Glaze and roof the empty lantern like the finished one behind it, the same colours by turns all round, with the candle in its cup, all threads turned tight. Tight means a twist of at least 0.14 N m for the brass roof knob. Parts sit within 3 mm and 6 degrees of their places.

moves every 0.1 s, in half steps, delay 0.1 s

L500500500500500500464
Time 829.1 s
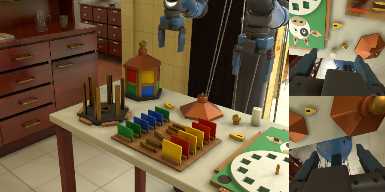C522 R529584584500600500429500571094e565549652 L585584494500600500429500571094e628542559

L506508506500502500500
L512522512500504500500
L523542521500508500500
L533560529500514500500
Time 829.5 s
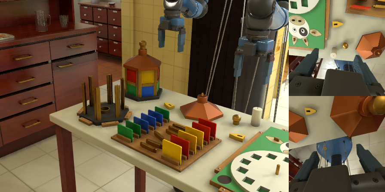C522 R528584584500600500429500571094e565549651 L587589497500600500432500573073e631544563

L539570537500520500500
L539572539500522500500
L537570535500522500500
L535566533500518500500
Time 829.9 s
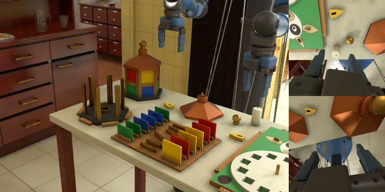C522 R529584584500600500429500571094e565549651 L595603504500600500442500582058e636547570

L529552527498512500500
L521538519498508500500
L512522510500504500500
L504506504
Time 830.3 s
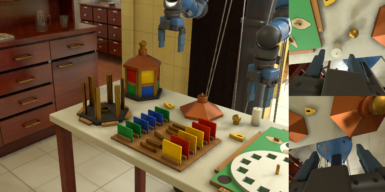C522 R529584584500600500429500571094e565549651 L601614509500600500450500587058e641550578

hold
hold
L500504502
L500524502
L502544502
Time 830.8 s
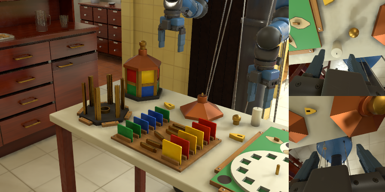C522 R529584584500600500429500571094e565549651 L601615509500600500450500586058e641550578

L500548500
L500542498
L500524500
L500508500
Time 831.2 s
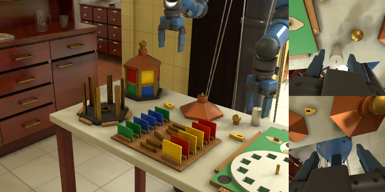C522 R529584584500600500429500571094e565549651 L601624509500600500450500586058e641550576

hold
L500498500
hold
hold
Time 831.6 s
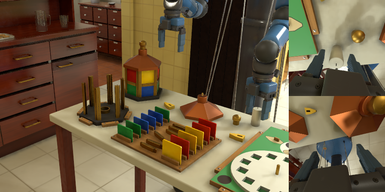C522 R529584584500600500429500571094e565549651 L601625509500600500450500586058e641550576

L500500500500500500460
L500500500500500500460
L500498500500500500460
L500498500
L500500500500500500460
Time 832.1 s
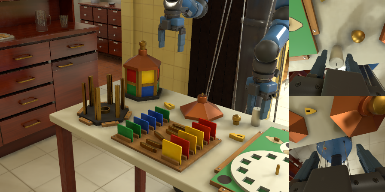C522 R529584584500600500429500571094e565549651 L601625509500600500450500586040e641550576

L500500500500500500467
hold
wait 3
L500486500
L500466500
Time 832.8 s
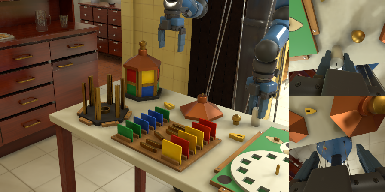C522 R529584584500600500429500571094e565549651 L601624509500600500450500586031e641550577

L502440500
L504414500
L518406499
L542414497
